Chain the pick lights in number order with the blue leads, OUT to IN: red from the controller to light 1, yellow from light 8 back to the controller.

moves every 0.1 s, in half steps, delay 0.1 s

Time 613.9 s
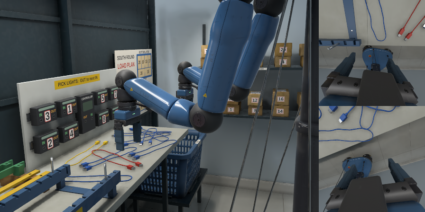C511 R530582638500600500550500586094e580544579 L468582519500600500550500586094e530547474

hold
B501498500
B504494502
B509489504
B514483506
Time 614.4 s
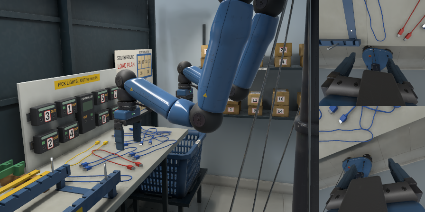C511 R529582640500600500550500587094e579544582 L468582520500600500550500587094e529547477

B518477507
B522472508
B525468510
B528464512
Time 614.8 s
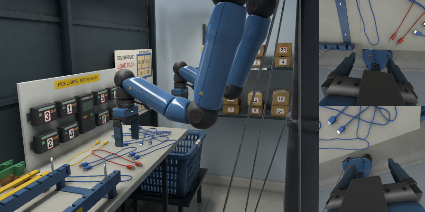C511 R523582654500600500548500588094e575544597 L465582533500600500548500588094e528547490

B531461513
B533459513
B534457514
B535455514
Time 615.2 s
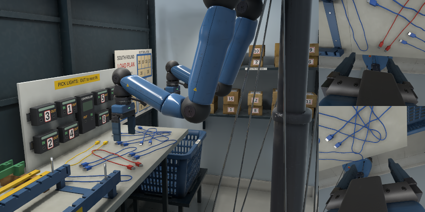C511 R513582674500600500544500590094e567544619 L460582551500600500544500590094e525547510

B536454514
B537454514
B536455515
B535456514
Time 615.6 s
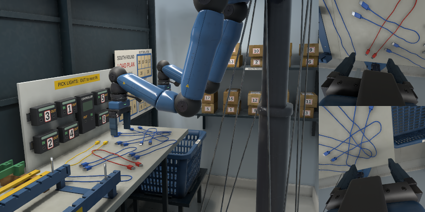C511 R501582697500600500540500592094e558544644 L454582571500600500540500592094e520547533

B533459513
B530462513
B528465512
B525468510
